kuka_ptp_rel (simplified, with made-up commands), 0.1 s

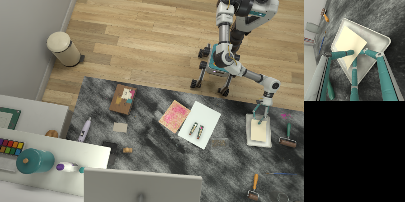R joints 86 -8 -111 83 28 -74 -76, 695 265 24, 76 11 -64, -64 -10 -76, 4, tips 0 -7 199, 7 5 200, -8 6 200. Torso joints 252. Base. Camera 1181 -379 1484, -28 -9 -96, -28 96 -1

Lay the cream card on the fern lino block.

GRIP(5.0)
SET_thumb({thumb_x 0.0, thumb_y -6.4, thumb_z 1.5})
SET_index({index_x 3.8, index_y 2.2, index_z -0.2})
SET_middle({middle_x -3.2, middle_y 1.3, middle_z -0.1})
